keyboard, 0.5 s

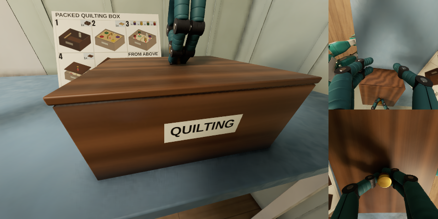R 24 20 225, -3 100 1, 21 1 -98, 3, tips 0 -13 144, 12 5 145, -12 9 145. L -312 -29 132, 25 97 7, -27 0 96, 44, tips 0 31 146, 12 -30 147, -12 -30 147. Base. Head -25 32. Camera 161, 0 52 85, 100 0 0

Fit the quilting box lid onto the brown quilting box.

R> a1 r4 z38 thumb 0 -35 5 index 0 36 4 middle 0 32 4 L> x1
